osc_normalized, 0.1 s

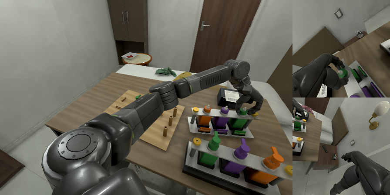R 365 -336 1190, 0 0 -100, 100 0 0, 96, tips 15 -12 123, 21 106 124, 4 106 125, -13 107 122, -28 104 102. L 661 140 979, 1 0 -100, -66 75 0, 30, tips 19 -25 124, 24 -69 125, 6 -70 125, -10 -40 64, -21 -39 57. Base. Head 54 37. Camera 63 69 1396, 44 65 -62, 81 -59 -3

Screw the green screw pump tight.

[0.000, 0.000, 0.000, 0.000, 0.000, 0.000, -1.00, 0.000, 0.000, 0.000, 0.000, 0.000, 0.000, 0.000, 0.000, 0.000, 0.000, 0.000, 0.000, 0.000, 0.000, 0.000, 0.003, 0.002, -0.001, 0.010, 0.012, 0.050, 0.36, -0.012, 0.002, 0.000, 0.000, 0.000, 0.000, 0.000, 0.000, 0.000, 0.000, 0.000, 0.000, -0.002, 0.000, 0.006, 0.000, 0.000, 0.000, 0.000, 0.000]
